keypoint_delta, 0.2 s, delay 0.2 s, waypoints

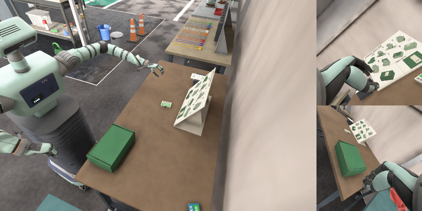R -441 695 342, 15 99 3, 98 -15 13, 0, tips 12 34 104, 18 42 105, 4 41 105. L 41 733 1033, 59 72 -36, -73 67 13, 29, tips 13 -18 105, 17 -60 105, 4 -60 105. Base. Camera 1695, 3 72 69, 100 -4 0

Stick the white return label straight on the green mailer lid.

R502499504500499499500499499t501503499i499497499m500499500 L502503504503497499496503501t500500500i500500500m500500500 B503573476
